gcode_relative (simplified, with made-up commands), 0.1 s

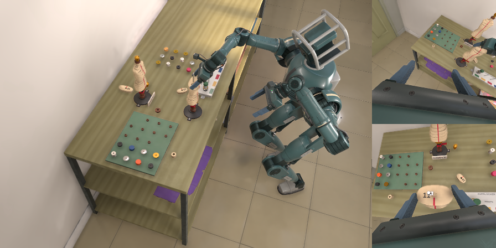R 638 -91 251, 54 -18 -82, -31 -95 0, 84. L 433 258 397, 72 -13 -68, -17 -98 0, 91. Base. Camera 922 1238 1585, -11 -61 -78, -98 18 0

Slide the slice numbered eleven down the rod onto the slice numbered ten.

T1 G91 G1 X-0.9 Y-0.1 Z0.4 A0.0 B0.0 C0.0 S96.9
